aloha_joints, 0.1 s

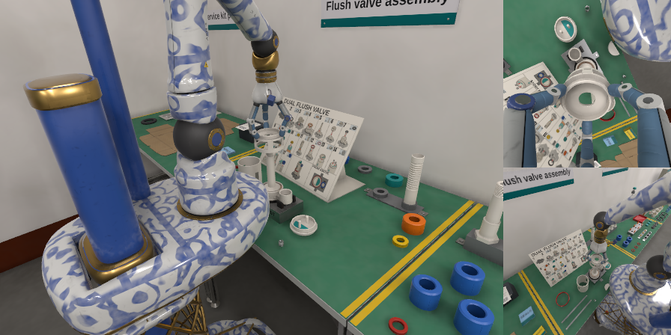R joints -15 -1 6 131 1 51 -97, 339 108 271, -2 0 -100, -47 88 1, 69, tips 0 -43 146, 37 22 146, -37 22 146. Torso joints 586. Base. Camera -210 -574 593, 51 73 -45, 79 -60 -8
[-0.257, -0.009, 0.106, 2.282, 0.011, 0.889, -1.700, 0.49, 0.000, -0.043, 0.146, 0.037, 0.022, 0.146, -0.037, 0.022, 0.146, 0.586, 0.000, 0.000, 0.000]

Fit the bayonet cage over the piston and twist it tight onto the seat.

[-0.252, 0.006, 0.102, 2.310, 0.013, 0.835, -1.711, 0.39, 0.000, -0.026, 0.142, 0.014, 0.009, 0.139, -0.017, 0.010, 0.141, 0.586, 0.000, 0.000, 0.000]
